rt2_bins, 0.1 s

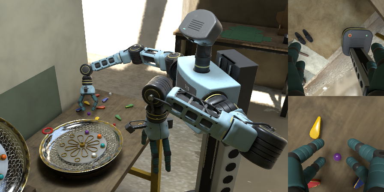R 503 -438 52, 8 44 -90, 98 -18 0, 38, tips 19 -27 131, 19 27 131, -19 27 131, -19 -27 131. L 352 323 335, 0 0 -100, 0 -100 0, 112, tips 19 66 131, 19 -66 131, -19 -66 131, -19 66 131. Base. Camera 567 944 919, -24 -83 -50, -96 27 1

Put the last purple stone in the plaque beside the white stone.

0 129 128 124 128 128 128 173 128 130 128 128 126 128 128 126 128 128 129 128 128 128 128 128 128 128 0 128 128 128 128 128 128 128 128 128 128 128 128 128 128 128
